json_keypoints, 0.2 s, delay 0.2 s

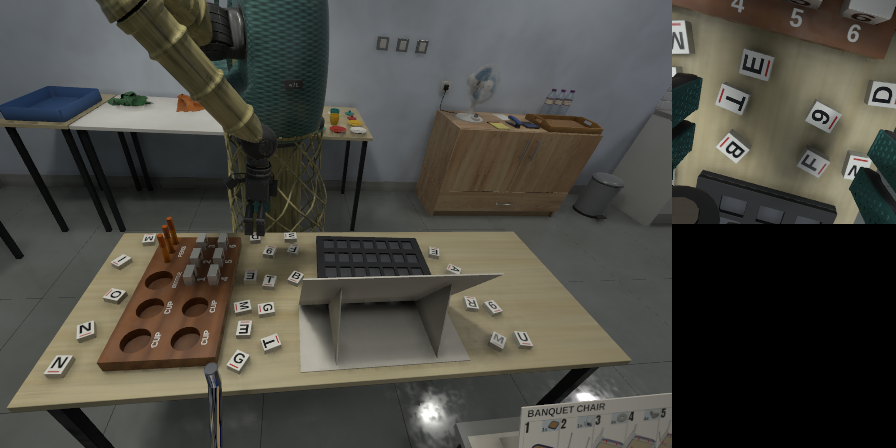R 491 -198 171, 4 -8 -100, -93 36 -7, 112. Base. Camera 1206 -333 705, -71 38 -59, 41 91 9
{"arm": {"points": [485.9, -187.8, 290.8, 552.5, -221.1, 175.8, 429.6, -173.9, 166.7]}, "base": [0.0, 0.0, 0.000]}

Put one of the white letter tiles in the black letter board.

{"arm": {"points": [441.9, -181.6, 266.7, 507.2, -195.4, 147.2, 378.0, -168.5, 146.3]}, "base": [0.2, 0.0, 0.000]}
